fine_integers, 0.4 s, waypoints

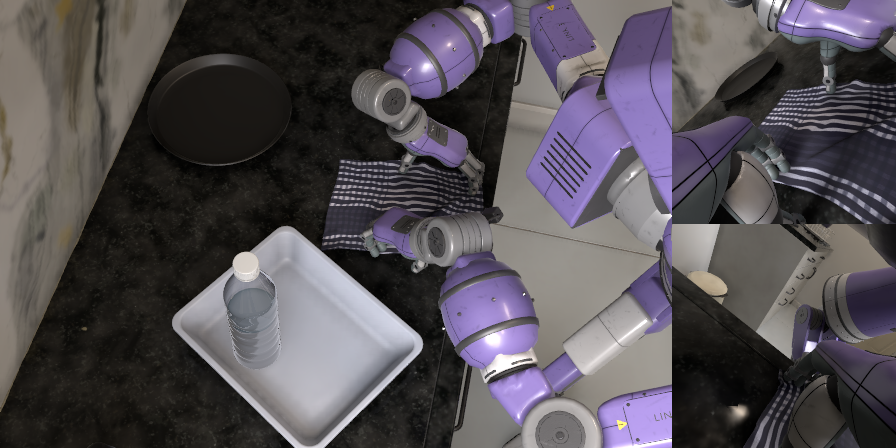R 165 -418 15, 0 0 -100, -77 64 1, 96, tips 15 -11 123, 21 103 125, 4 106 125, -13 106 122. L 305 -319 16, -4 -1 -100, -23 97 -1, 47, tips 15 -16 124, 21 -77 125, 4 -78 125, -13 -78 122. Camera 793 238 1259, -29 -45 -85, -85 53 2
16514,-41776,1473,13320,-28434,-89,9600,1542,-1102,12303,2080,10334,12501,386,10584,12524,-1287,10562,12189,30516,-31904,1613,3589,-30817,154,4676,1468,-1606,12439,2120,-7733,12548,404,-7831,12516,-1270,-7799,12171

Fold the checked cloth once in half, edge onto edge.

16719,-41942,1342,13331,-28453,59,9600,1570,-1199,12324,2187,10466,12458,386,10184,12624,-1280,10561,12192,30823,-31845,1413,3723,-30771,30,4679,1474,-1607,12440,2117,-7771,12545,321,-7817,12600,-1266,-7833,12166
